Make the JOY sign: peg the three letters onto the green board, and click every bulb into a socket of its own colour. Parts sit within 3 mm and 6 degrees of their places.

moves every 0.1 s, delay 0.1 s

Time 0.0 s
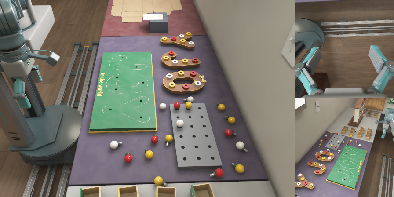C543 R416616378500600500503500400096e405565399

hold
B500498503
B500492511
B500482523
B500473535
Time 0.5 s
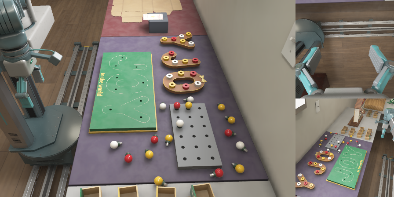C543 R420616377500600500506500400096e408565398

B499464545
B497457554
B495450563
B492445570
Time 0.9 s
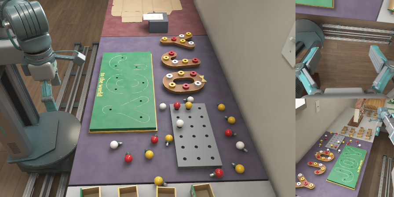C543 R439616373500600500521500402096e424565393

B489440575
B485438579
B480437581
B477438581
